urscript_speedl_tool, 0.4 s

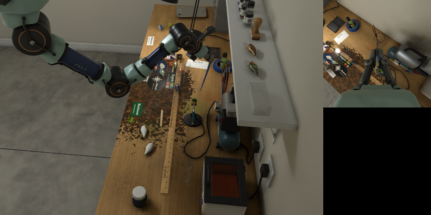R 202 772 1123, 57 72 39, 54 2 -84, 6. Base. Camera 1088, 0 69 73, 100 1 0

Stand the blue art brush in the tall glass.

speedl(in_tool([0.000, 0.000, 0.000, 0.00, 0.00, 0.00]), a=5)
rq_move(255)
set_base([-0.064, 0.073, 0.000])
